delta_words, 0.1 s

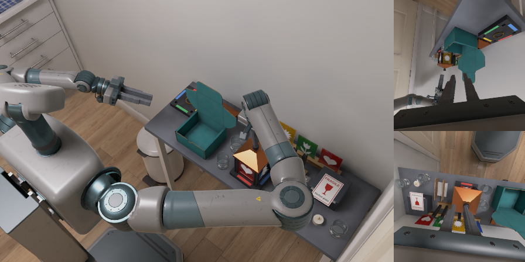R 138 1150 752, 11 99 9, -75 3 66, 24. L -282 1166 996, 94 30 -17, 12 17 98, 24. Base. Camera 1405, -6 81 58, 100 7 0

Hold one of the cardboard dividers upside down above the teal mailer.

R right 46 down 37 near 23 tipaway 1 cw 1 tipright 2 L right 49 down 16 near 38 tipaway 2 cw 6 tipright 9 B500500500
